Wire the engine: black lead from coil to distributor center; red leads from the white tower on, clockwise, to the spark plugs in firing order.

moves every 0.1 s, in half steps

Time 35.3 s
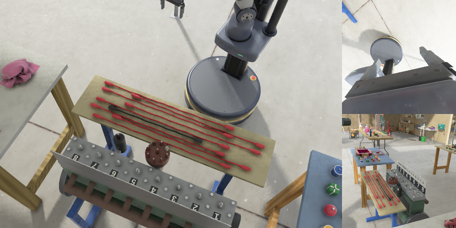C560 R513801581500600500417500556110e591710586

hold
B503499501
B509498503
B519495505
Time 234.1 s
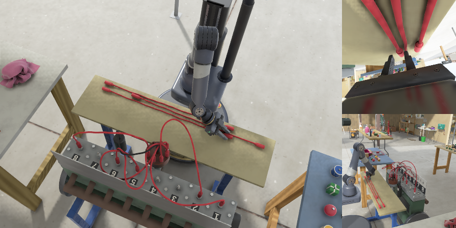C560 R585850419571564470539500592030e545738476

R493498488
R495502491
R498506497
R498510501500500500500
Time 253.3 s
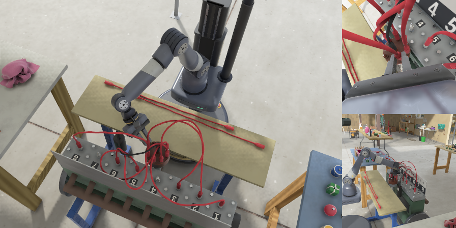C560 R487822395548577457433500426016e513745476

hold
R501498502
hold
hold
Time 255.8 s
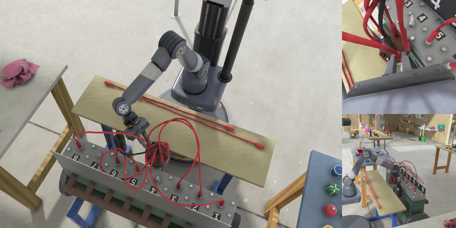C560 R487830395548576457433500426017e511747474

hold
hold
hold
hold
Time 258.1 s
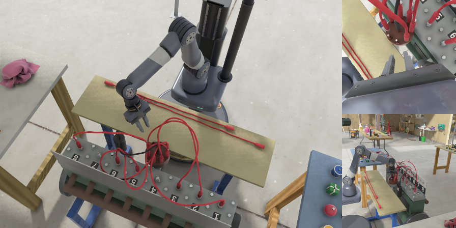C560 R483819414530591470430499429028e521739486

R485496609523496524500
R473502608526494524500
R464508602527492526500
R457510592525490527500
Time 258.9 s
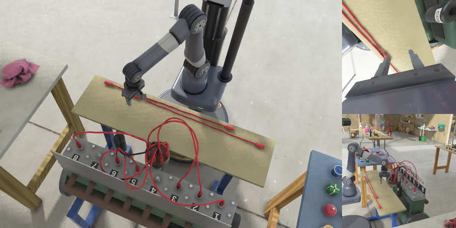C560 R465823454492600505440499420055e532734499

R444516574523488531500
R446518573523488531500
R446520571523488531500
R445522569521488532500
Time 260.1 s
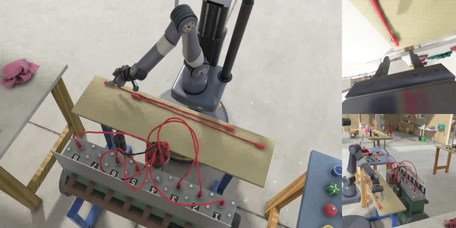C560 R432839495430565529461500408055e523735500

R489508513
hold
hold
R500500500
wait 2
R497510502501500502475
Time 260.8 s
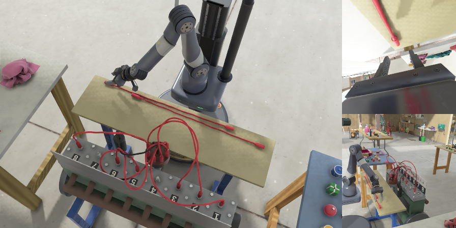C560 R431840497429564529462499408055e521736500

R491522505
R490536506
R491544505
R496542505
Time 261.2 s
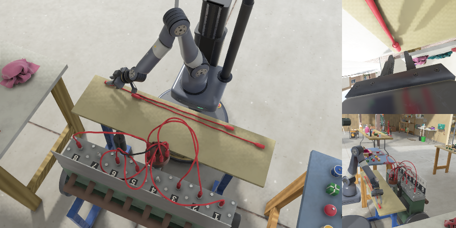C560 R429847497429564529462500408030e514739497

R498532504
R498522501
R500514500
R502508499
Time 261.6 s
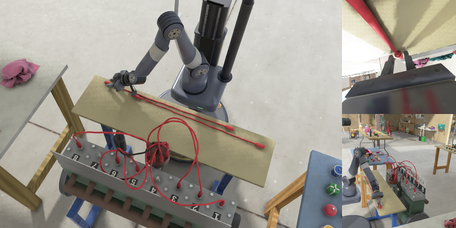C560 R429852498428563529462500408030e509741495

hold
R500500500502500499500
R501498502502500499470
R500498500500500500500
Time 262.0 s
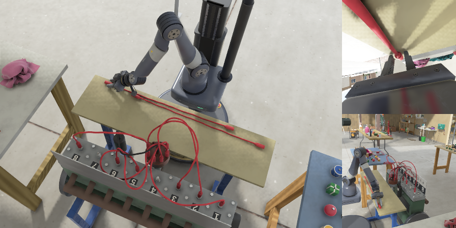C560 R429853498429564530462501408030e508742495

hold
R500500500
hold
hold
R501498502
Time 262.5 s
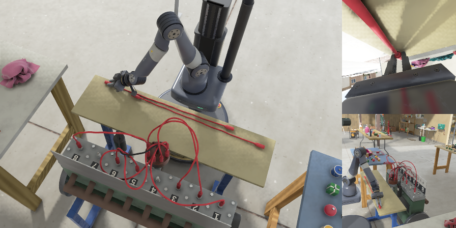C560 R429853498429563530462500408016e508742495

R500486500
R501468497499502498500
R501448486497508495500
R500436472494514490500
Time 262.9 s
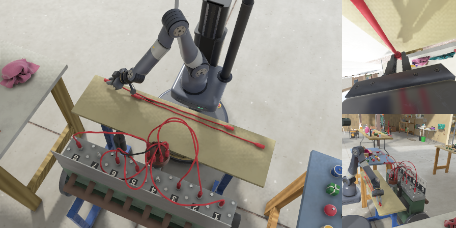C560 R429844496432566531458500409016e514739497

R502434460489518481500
R501442451488520475500
R503450445485522474500
R502454443482522473500
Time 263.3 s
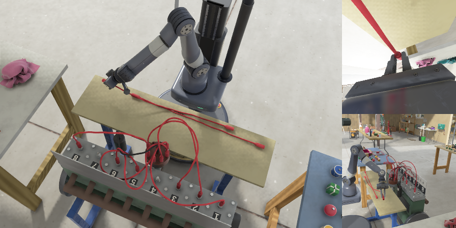C560 R429833486447578534446500416016e520737497

R502458443482522473500
R501464442481522476500
R501470434480520477500
R502476432480520477500
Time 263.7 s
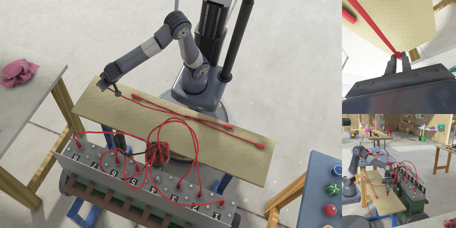C560 R430824471470592527432500426016e516738494

R502482427478522478500
R501488426478522478500
R501492426476522479500
R501496423475522480500
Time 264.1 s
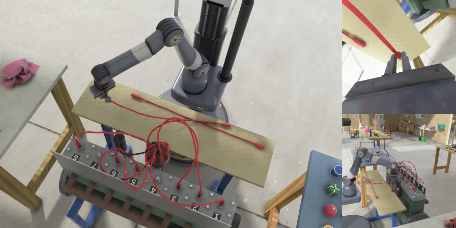C560 R430822457487598516422500437016e508743488

R501496423474522483500
R500498421474522483500
R500498421474522483500
R502500420473522486500
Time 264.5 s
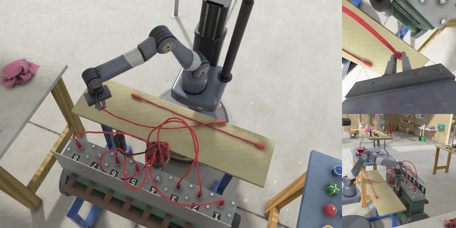C560 R430822437503600496412500452016e501749483

R502500420471520487500
R500500421471520487500
R500500421471522489500
R500500421470522492500
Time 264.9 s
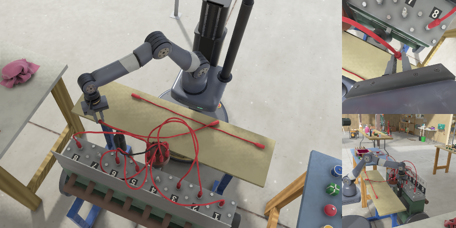C560 R430822420509596474406500467016e496754479

R500500421470522492500
R499504419469522490500
R500504421468522493500
R499506422469522495500
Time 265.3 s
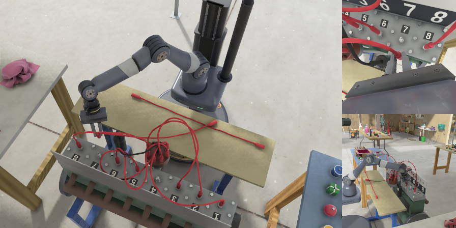C560 R430823402508587452402500482016e494756476

R499510427472520496500
R497514432473518497500
R497512451481514499500
R497508471488508500500
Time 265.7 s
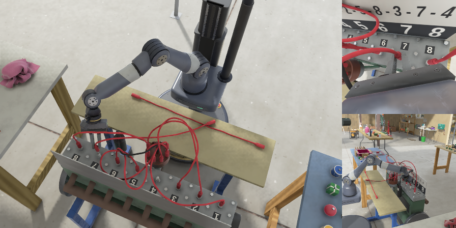C560 R429826389504578438400500494016e494759473

R500502488493504500500
R502500499
R501498502
hold
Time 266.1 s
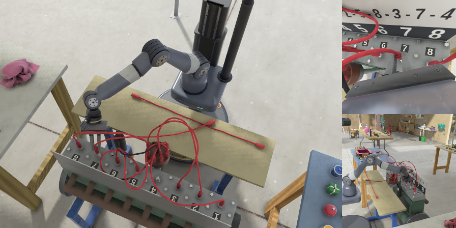C560 R429826388503577436400500495016e494759473

hold
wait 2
R503496501
hold
hold
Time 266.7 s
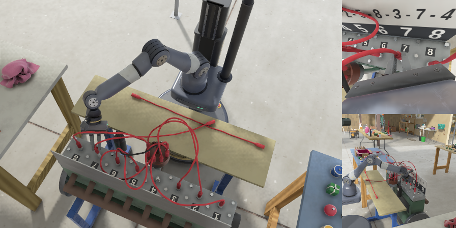C560 R429826388503577436400500495016e494759473

hold
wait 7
R501506502
R502512503
R502520503
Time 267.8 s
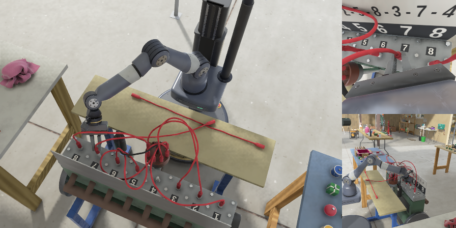C560 R429828388503577436400500495016e493759473

R501522502
R501526502
R501526502
R501526502
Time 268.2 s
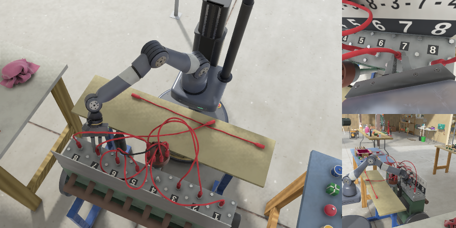C560 R429833388503576436400500495016e492760472

R501530502
R501538502
R503542501
R503540501
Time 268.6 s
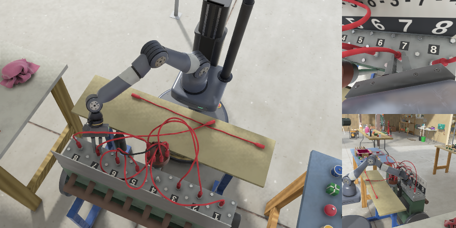C560 R429834388502575434400499495016e492761472

R503538501
R502522499
R502506499
R502500499
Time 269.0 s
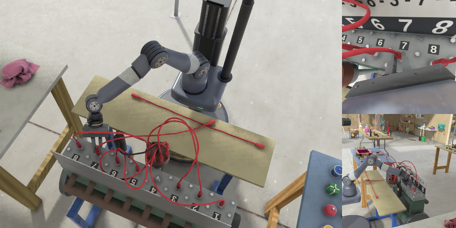C560 R429834388503576435400500495016e492761472

R503496501
hold
hold
R501498502
R501498502500500500511
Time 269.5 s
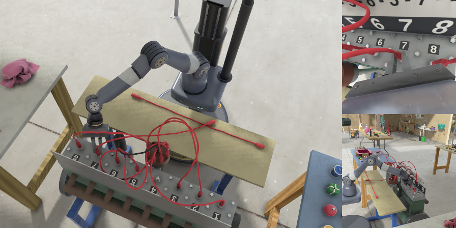C560 R429834388503577436400500495016e492761472

R501500502
hold
hold
R501496502
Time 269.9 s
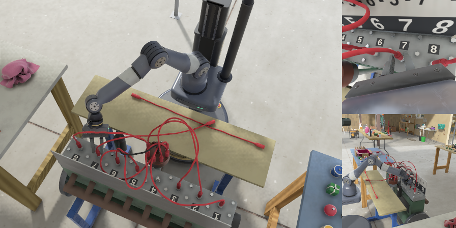C560 R429834388503577436400500495027e492761472

R501488509
R500476521
R502462538503496501500
R502456552509494499500
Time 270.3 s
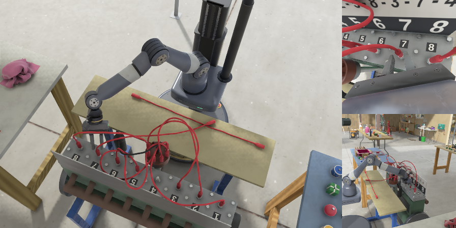C560 R429830392503577436400500494027e493758474

R503460556519488501500
R505468553527482503500
R506478554531478505500
R505486560531478505500
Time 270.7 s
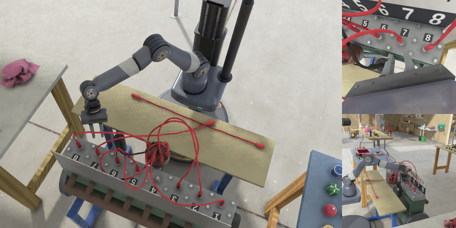C560 R430823402508586449401500484027e495756477

R504492570529478506500
R501494578530478508500
R502494582531478510500
R502496582529478511500
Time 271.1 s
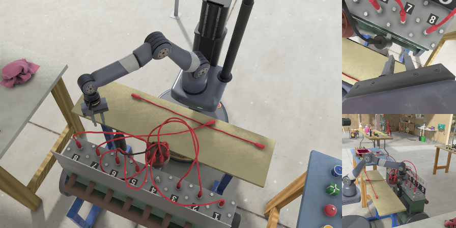C560 R430822418509595471405500468027e496754479

R507498584528480512500
R521498583528486512528
R552496569527502510500
R580496550524516509500
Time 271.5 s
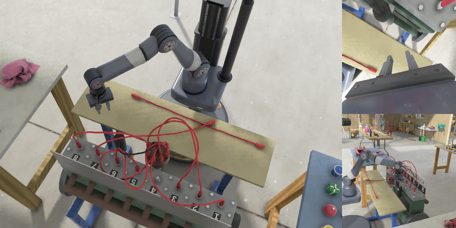C560 R435821437503600495409500459042e504747484

R594496531524526509500
R595498516520530507500
R596500506519532505500
R595498505520534502500
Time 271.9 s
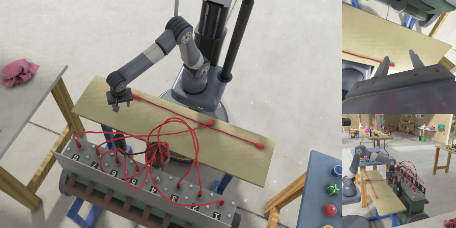C560 R456821442497599510402499479055e519739487

R593498501519534501500
R595500500519534501500
R592502499518532499500
R592502499517532497500
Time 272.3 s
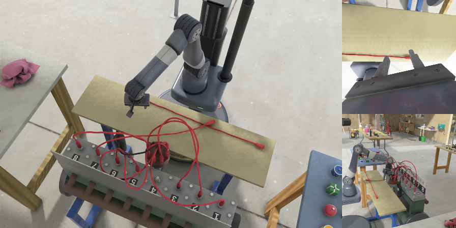C560 R474821442500597523400499501055e527737488

R592502499517534497500
R592502499517534497500
R591504498518534494500
R591506498517534493500
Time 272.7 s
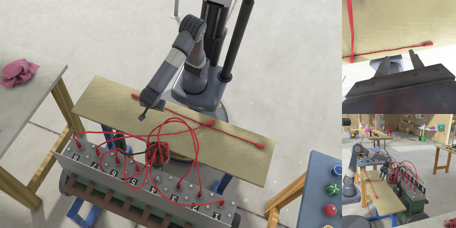C560 R496822442510593536404499529055e532736487

R593510497517534493500
R593512497516534491500
R592514495515534489500
R592514495515534489500
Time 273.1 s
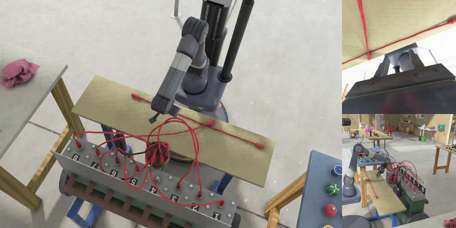C560 R516825441525587542414499552055e534736484

R592516495514534487500
R593520497514534487500
R592524495513534486500
R592528495513534486500
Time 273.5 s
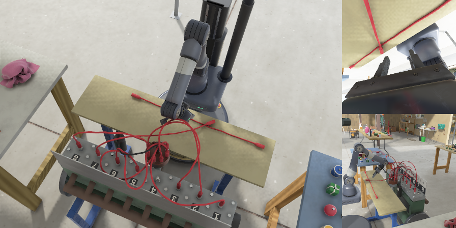C560 R537829440543580543430499571055e536737481

R589530494510534485500
R589534494507534484500
R585534495507534484500
R573530494506530487500
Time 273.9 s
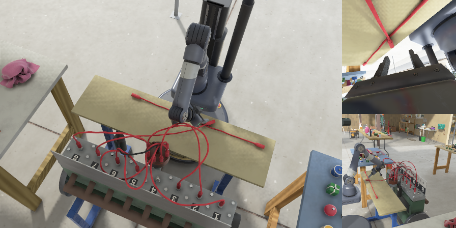C560 R556836439560571536449499586055e537738478

R551522496504520491500
R530514496500512493500
R513506499500508496500
hold
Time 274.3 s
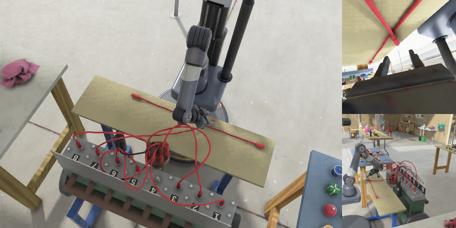C560 R564840438567567531458500591055e538739476

hold
hold
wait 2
R497500499
hold
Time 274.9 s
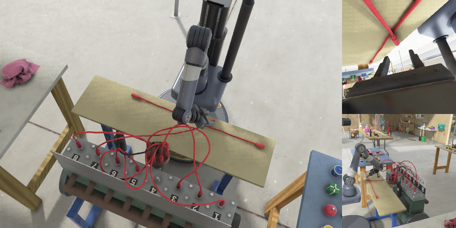C560 R564840438568567531459500591055e538739476

hold
hold
hold
R504504502500494500475
R507510505500488500500
